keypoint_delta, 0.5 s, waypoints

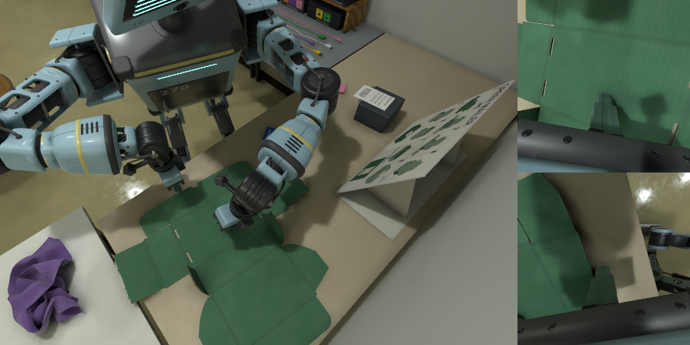R -265 691 423, -1 100 1, -53 -1 85, 0. L -109 697 298, -42 91 1, 76 35 54, 0. Base. Camera 714, -3 83 56, 100 3 0

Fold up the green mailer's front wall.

R486494505524493460525501459 L499509501500500502500500502 B500500500
